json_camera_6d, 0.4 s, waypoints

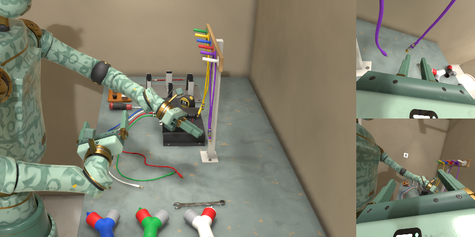R -199 8 1313, 3 -68 74, 93 -26 -27, 110. L 67 49 1628, 82 54 -20, -31 12 -94, 27. Base. Camera 1759, 3 -88 -46
{"right": {"position": [-0.199, 0.008, 1.313], "rotation": [-0.373, -0.689, -0.622, 0.927, -0.259, -0.270], "gripper": 0.110}, "left": {"position": [0.067, 0.049, 1.628], "rotation": [0.488, -0.830, -0.269, -0.312, 0.121, -0.942], "gripper": 0.027}, "base": [0.000, 0.000, 0.000]}

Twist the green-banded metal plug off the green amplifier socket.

{"right": {"position": [-0.199, 0.008, 1.313], "rotation": [-0.373, -0.689, -0.622, 0.927, -0.259, -0.270], "gripper": 0.110}, "left": {"position": [-0.002, 0.037, 1.624], "rotation": [0.350, -0.936, 0.044, -0.041, -0.062, -0.997], "gripper": 0.027}, "base": [0.000, 0.000, 0.000]}
